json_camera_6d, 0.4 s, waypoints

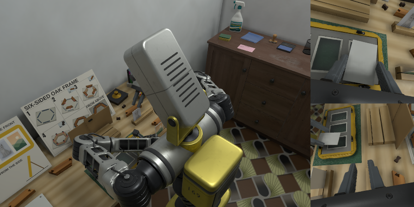R -103 4 1288, -36 93 8, -83 -36 42, 24. L -81 210 1178, -40 18 90, 73 -53 43, 59. Base. Camera 1014, -3 -74 -67
{"right": {"position": [-0.103, 0.004, 1.288], "rotation": [-0.423, -0.082, -0.902, -0.832, -0.359, 0.423], "gripper": 0.024}, "left": {"position": [-0.081, 0.210, 1.178], "rotation": [-0.555, -0.827, -0.087, 0.727, -0.533, 0.432], "gripper": 0.059}, "base": [0.000, 0.000, 0.000]}

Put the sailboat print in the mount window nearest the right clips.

{"right": {"position": [-0.107, 0.005, 1.318], "rotation": [-0.572, -0.037, -0.819, -0.743, -0.401, 0.536], "gripper": 0.024}, "left": {"position": [-0.080, 0.223, 1.191], "rotation": [-0.594, -0.800, -0.083, 0.643, -0.534, 0.549], "gripper": 0.055}, "base": [0.000, 0.000, 0.000]}
